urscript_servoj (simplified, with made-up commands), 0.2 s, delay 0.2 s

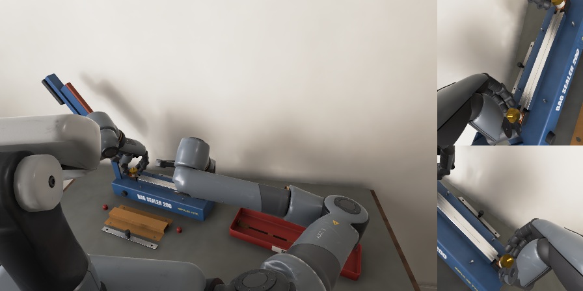R joints 61 52 -58 128 44 -97 86, 528 -57 112, -1 1 -100, 100 -9 -1, 28, tips 17 24 123, 26 69 125, 6 69 125, -13 40 67. L joints 50 61 -39 115 62 -79 8, 599 184 110, 7 28 -96, -73 67 14, 28, tips 16 -25 123, 26 -69 124, 6 -69 125, -13 -40 67. Torso joints 530. Camera -93 -185 673, 83 9 -55, 10 -99 -2
right: servoj([1.0714, 0.9092, -1.0073, 2.2410, 0.7765, -1.6866, 1.4933])
right: rq_move(180)
right: set_thumb([0.017, 0.024, 0.123])
right: set_index([0.026, 0.069, 0.125])
right: set_middle([0.006, 0.069, 0.125])
right: set_ring([-0.013, 0.040, 0.067])
left: servoj([0.8670, 1.0636, -0.6797, 2.0005, 1.0849, -1.3776, 0.1415])
left: rq_move(181)
left: set_thumb([0.016, -0.025, 0.123])
left: set_index([0.026, -0.069, 0.124])
left: set_middle([0.006, -0.069, 0.125])
left: set_ring([-0.013, -0.040, 0.067])
set_torso([0.530])

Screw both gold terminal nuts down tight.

right: servoj([0.9656, 1.0893, -0.9336, 2.2955, 0.8858, -1.2418, 0.9626])
right: rq_move(181)
right: set_thumb([0.017, 0.025, 0.123])
right: set_middle([0.006, 0.068, 0.124])
left: servoj([0.8298, 1.0259, -0.7228, 2.0694, 0.7761, -1.4849, 0.6682])
left: set_index([0.026, -0.069, 0.125])
left: set_middle([0.006, -0.069, 0.124])
